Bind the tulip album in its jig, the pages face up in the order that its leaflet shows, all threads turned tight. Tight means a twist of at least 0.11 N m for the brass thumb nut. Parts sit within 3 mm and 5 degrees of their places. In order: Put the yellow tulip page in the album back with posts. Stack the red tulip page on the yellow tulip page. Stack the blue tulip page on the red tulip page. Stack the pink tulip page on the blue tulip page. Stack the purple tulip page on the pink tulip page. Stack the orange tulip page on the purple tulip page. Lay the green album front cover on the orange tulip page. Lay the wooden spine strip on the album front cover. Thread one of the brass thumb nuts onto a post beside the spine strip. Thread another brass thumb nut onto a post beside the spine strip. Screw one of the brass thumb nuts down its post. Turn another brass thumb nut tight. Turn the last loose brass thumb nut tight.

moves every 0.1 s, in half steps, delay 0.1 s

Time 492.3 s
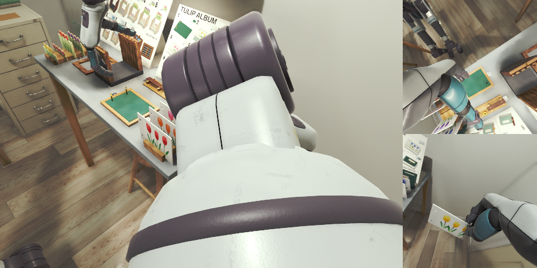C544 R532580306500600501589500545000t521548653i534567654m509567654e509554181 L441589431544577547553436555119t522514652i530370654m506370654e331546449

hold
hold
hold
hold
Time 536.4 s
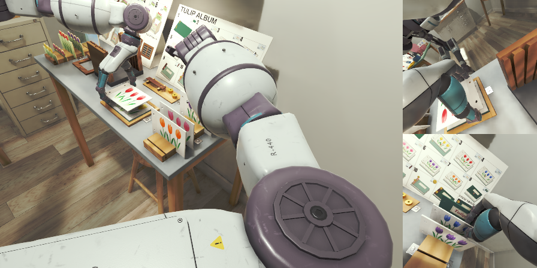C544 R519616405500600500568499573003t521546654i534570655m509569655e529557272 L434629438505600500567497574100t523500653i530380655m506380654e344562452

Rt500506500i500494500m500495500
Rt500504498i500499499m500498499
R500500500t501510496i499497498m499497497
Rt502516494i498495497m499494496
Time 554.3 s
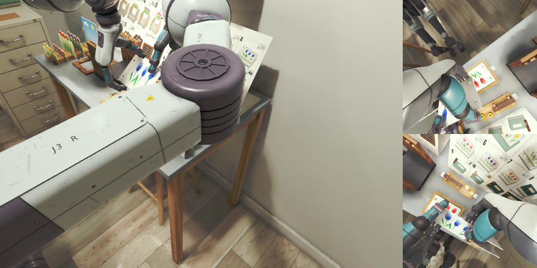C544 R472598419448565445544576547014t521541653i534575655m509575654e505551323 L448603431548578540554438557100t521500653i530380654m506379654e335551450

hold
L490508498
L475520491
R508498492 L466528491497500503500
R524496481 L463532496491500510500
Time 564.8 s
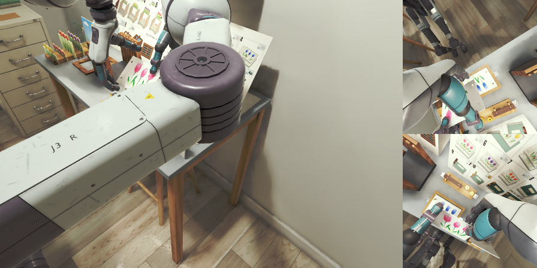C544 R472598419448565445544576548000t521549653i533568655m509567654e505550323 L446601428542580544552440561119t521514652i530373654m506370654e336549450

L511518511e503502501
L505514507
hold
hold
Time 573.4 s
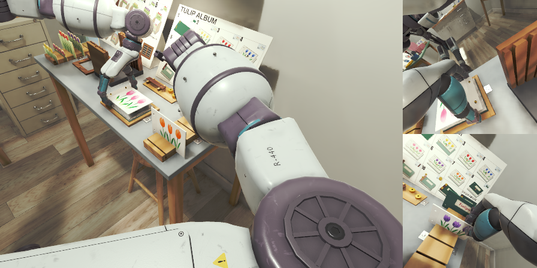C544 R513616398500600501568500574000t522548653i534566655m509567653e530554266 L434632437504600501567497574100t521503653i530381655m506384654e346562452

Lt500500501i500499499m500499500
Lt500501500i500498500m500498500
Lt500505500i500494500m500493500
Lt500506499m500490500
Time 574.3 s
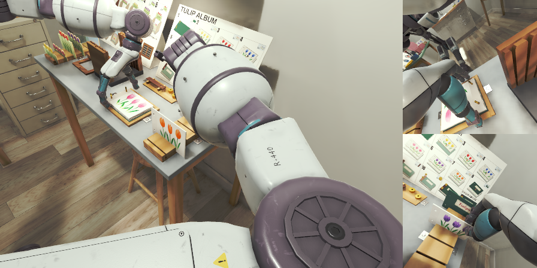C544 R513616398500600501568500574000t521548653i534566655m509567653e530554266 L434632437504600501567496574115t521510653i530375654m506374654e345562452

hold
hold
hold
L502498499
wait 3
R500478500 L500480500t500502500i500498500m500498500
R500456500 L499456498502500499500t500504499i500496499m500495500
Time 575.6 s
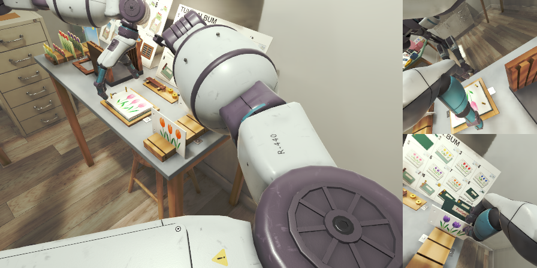C544 R512603398498600499568502574000t521548653i534566654m509567653e529547268 L435618436511599510566485573119t521513652i530374655m506370654e341555451

R473422533481500517500e478452561 L510438487525502476500
R461446532475500524500 L508440488525500478500
R454476529474500526500 L510438487525500478500
R449504524472500525500 L510440487525502478500
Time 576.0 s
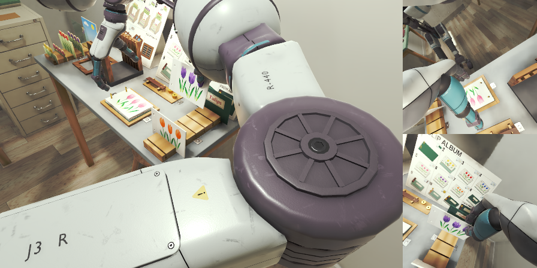C544 R505589404484597484566523572000t521548653i534566654m509567653e524540283 L438604434528592529562460567119t521514652i530374655m506369654e335549450

R450518521472500525500 L510442487523502477500
R449520522472500527500 L508448488522502480500
R449520522474500526500i497491497e473514570 L507458491517500484500
R449520522473500524500e471514569 L506472493511500489500e489484496
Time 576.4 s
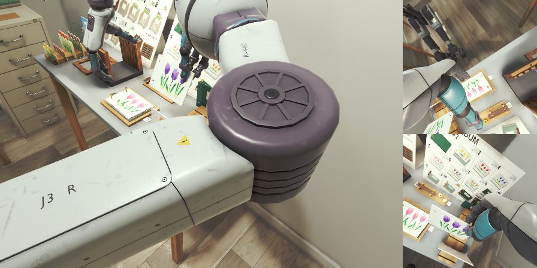C544 R493592408465587465559550564000t521548653i534566654m509567653e518543299 L441592432542580544555439557119t521514652i530374655m506369654e332546449

R449522522473500524500e469520570 L501486497507500495500
R446522525475500524500e466526573 L500496500
R447520534481500517500e464522568
R447518540488500512500e464518559
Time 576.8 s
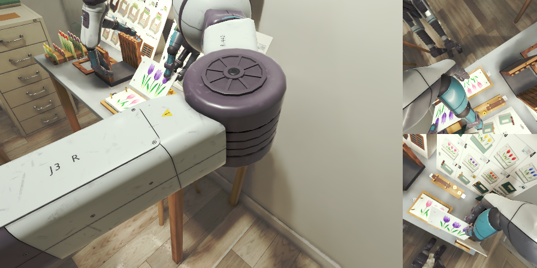C544 R481596412451571450548570553000t521548653i533566655m509567653e511547314 L441589432544576547553435555119t521514652i530374655m506369654e331544449

R455512537e471508543
R466510528 L499500498
R483502516
hold
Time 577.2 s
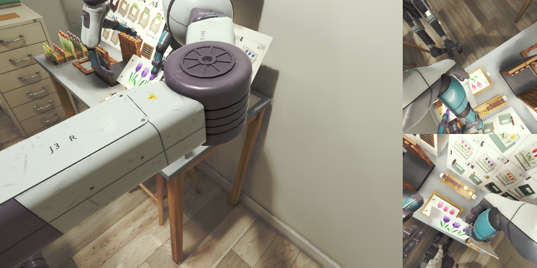C544 R472598419449567447545574550000t521548653i533566655m509567653e506549321 L441589432544576547553435555119t521514652i530374655m506369654e331544449

hold
R500500500
hold
hold
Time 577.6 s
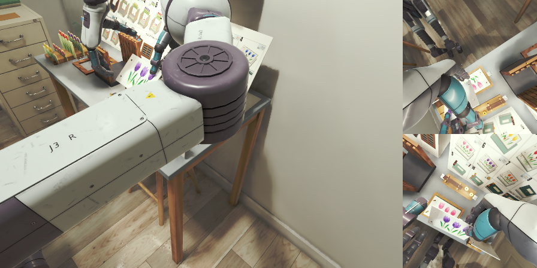C544 R472598420449568447546574550000t521548653i533566655m509567653e506549321 L441589432544576547553435555119t521514652i530374655m506369654e331544449

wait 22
Li500497499
hold
hold
hold
hold
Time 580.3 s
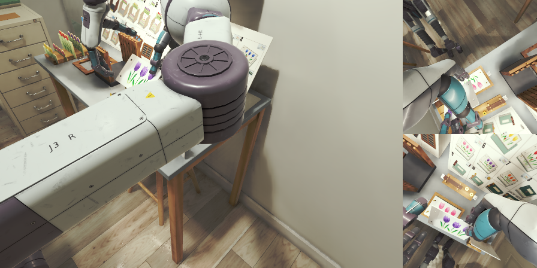C544 R472598420449568447546574550000t521548653i533566655m509567653e506549321 L441589432544576547553435555119t521514652i530372654m506369654e331544449

hold
hold
hold
hold
hold
hold
hold
hold
hold
hold
hold
hold
hold
hold
hold
hold
hold
hold
Rt502514495i498490496m500494497
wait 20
L506516489500498500500
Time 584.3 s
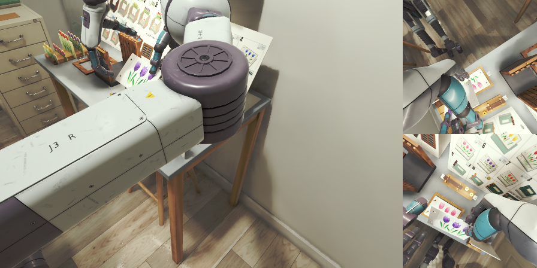C544 R472598420449568447546574550000t521548653i534566655m509567653e506549321 L441589432544576547553435555119t521514652i530372654m506369654e331544449

L512532477499496503500
L516540476500494504500
L516538482502494504500
L515532494
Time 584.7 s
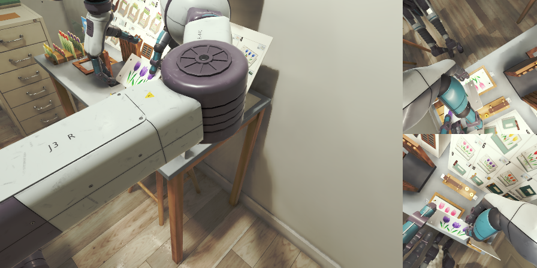C544 R472598420449568447546574550000t521548653i534566655m509567653e506549321 L444596428541577549552436557119t521514652i530372654m506369654e337546450

L511524506
L510522513
L509520511
L505510507
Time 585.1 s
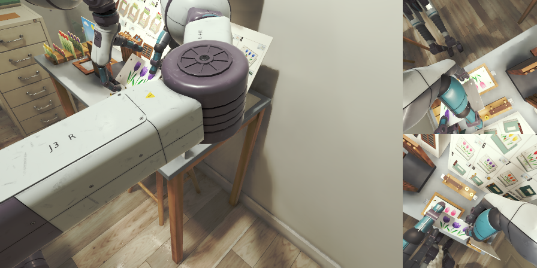C544 R471598420449568447546574550000t521548653i534566655m509567653e506549321 L446601429540577549552437557119t521514652i530372654m506369654e339548450

hold
L500500500
Lt500493501i500502500m500502500
Lt500489501i500505500m500506500
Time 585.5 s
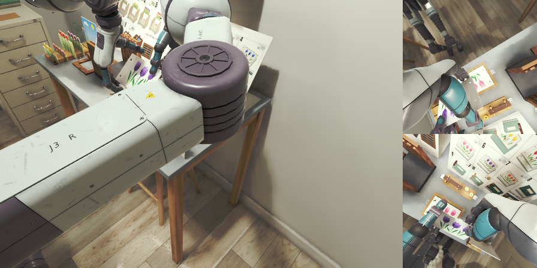C544 R472598420449568447546574550000t521548653i534566655m509567653e506549321 L447602430540577549552436557119t521513652i530372654m506369654e339548450

Lt500487501i500508500m500509500
Lt500493500i500501499m500510500
Lt500499500i500494498m500511500
Lt500495501i500497500m499500500
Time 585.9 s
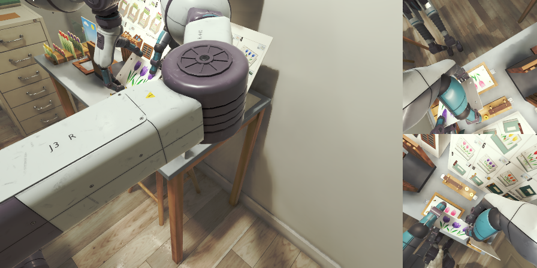C544 R472598420449568447546574550000t521548653i534565655m509567653e506549321 L447602430540577549552436557102t522502653i530379655m506380654e339548450

Lt500490501i500502501m500499500
Lt500485501i500508502m500499500
Li500508502m500503501
Lt500488501i500509502m500505501
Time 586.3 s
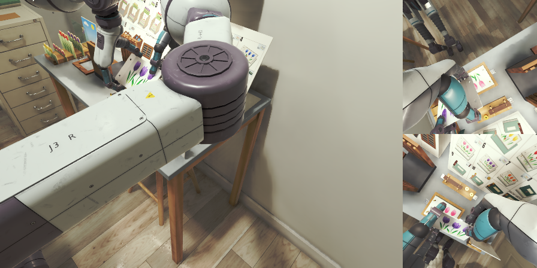C544 R471598420449568447546574550000t521548653i534565654m509567653e506549321 L447602430540577549552436557100t522498653i530376655m506379654e339548450

Li500509501m500506500
Lm500505500
Rt503514495 Lt500487501i500507501
Rt502511497i498493498m499495498
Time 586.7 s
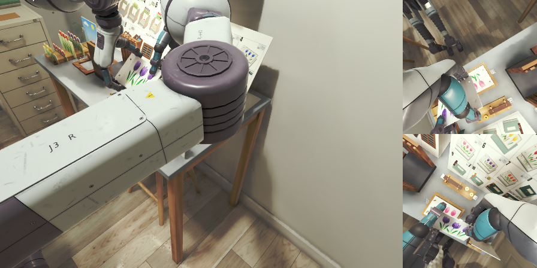C544 R472598420449568447546574550000t521548653i534565654m509567653e506549321 L447602430540577549552436557098t522498653i530378655m506381655e339548450

Rt501504499i499498499m500498499
Rt500499500i500501500m500501500
hold
Ri500501500m500501500
Rt500499500m500501500
Rt500497500i500503500m500503500
Rt500494500i500508500m500506500
hold
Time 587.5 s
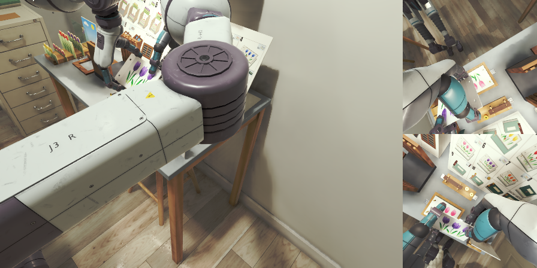C544 R472598420449568447546574550005t521544653i534569655m509570654e506549321 L447602430540577549552436557098t521498653i530377655m506381655e339548450

Rt500498500
Rm500501501 L497502499
L484512494
R503500497 L469524489498500501500
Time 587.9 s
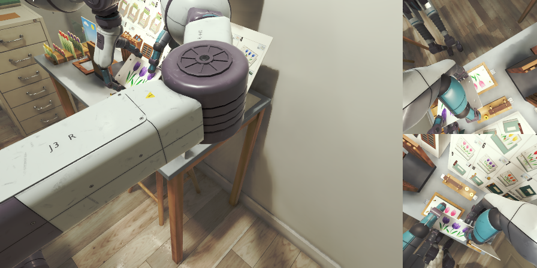C544 R472598420449568447546574550014t521541653i534575655m509575654e506549321 L446603429540577549552436557098t521498653i530377655m506381655e338549450

R516498487 L465532493493500505500e470512500
R531494476 L468534501488500512500e478508501
R543494462503500497500 L481530510481502517500
R545494452508500492500 L492526517476502521500
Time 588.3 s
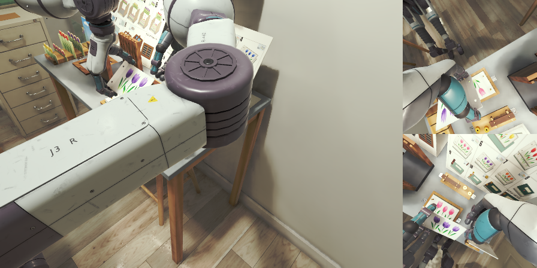C544 R476598416449568447546573550014t521541653i534575655m509575655e510548316 L439610428536582544556443561098t521498653i530377655m506381655e334551450

R534500446516500487500e545486422 L495524519475500522500
R521500443522500480500e546478409 L496522521475500522500
R513500440525500476500 L494522522476502521500
R511502439525500476500 L494524522476502521500
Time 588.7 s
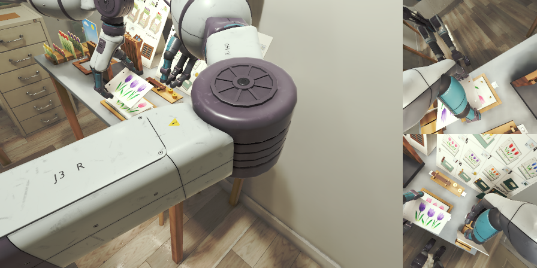C544 R483598404458580457554560559014t521541653i534575655m509575655e520545297 L437615432522594526564466569098t521498653i530377655m506381655e339554451

R512502441527500476500 L496524521476502521500e536512502
R512504441525500476500 L496526521477502523500e538506501
R511504439525500476500 L495526519479502522500
R511506439525500476500 L496526517482500519500
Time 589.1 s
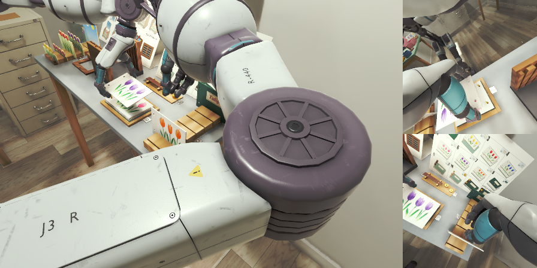C544 R486599392475593474563536569014t521541653i534575655m509575655e526543277 L435621436507599508569490572098t521498653i530377655m506381655e346557451

R511506439525500476500 L497528512488500512500
R512506441525500476500e513502414 L499530507493500505500
R511510443523500477500e509502420 L499520503i499508502m501503500
R508518449520500481500 L499506498501500502500
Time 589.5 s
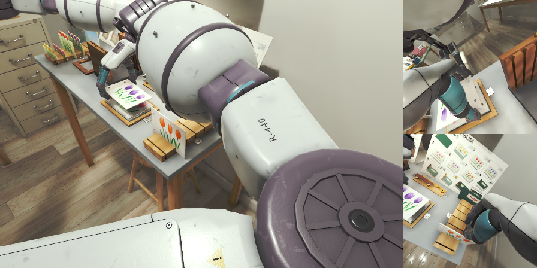C544 R490601380493600493567510573014t521541653i534575655m509575655e529543258 L435627438499600499569501572098t521498653i530377655m506381655e349560452

R506526467514500487500 L500498500
R504534483506500493500
R501526497
hold
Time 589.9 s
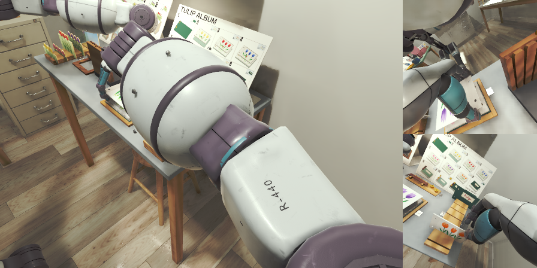C544 R491606374501600502568498574014t521541653i534575655m509575655e530547252 L435627438498600500569501572098t521498653i530377655m506381655e349560452

hold
hold
hold
hold
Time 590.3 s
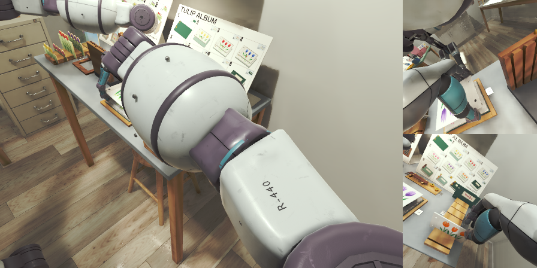C544 R491607374501600502568498574014t521541653i534575655m509575655e530547252 L434627438498600500569501572098t521498653i530377655m506381655e349560452

R506512498498500501500 L500506500500500496500
R511524495497500503500 L500510500
R509532496 L498512501500498496500
R504532498e502512499 L500510500501498493500
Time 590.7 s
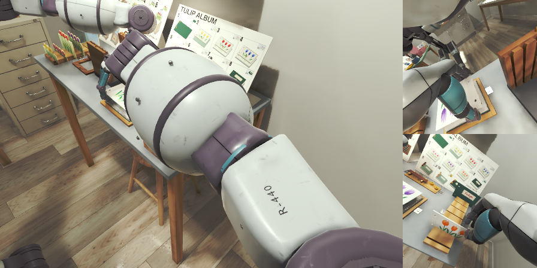C544 R492610374500600501568500574014t521541653i534575655m509575655e531550251 L435628438501600500569500572098t521498653i530377655m506381655e348561452

R500528500e501508502 Le489498500
R500522500e501510502 L498500501
R500512500
hold
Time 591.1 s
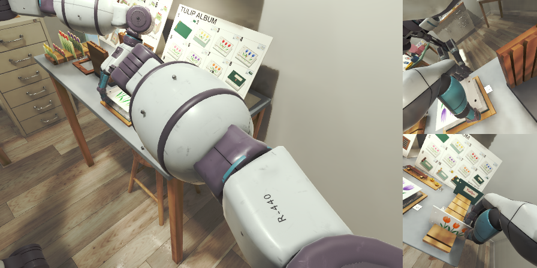C544 R492616374500600500568500574014t521541653i534575655m509575655e531552252 L435629438504600501568497573098t521498653i530377655m506381655e347561452

hold
Rt500502500i500497500m500498500
Rt500505500i500494500m500495500 L500500500
Rt500505500m500494500
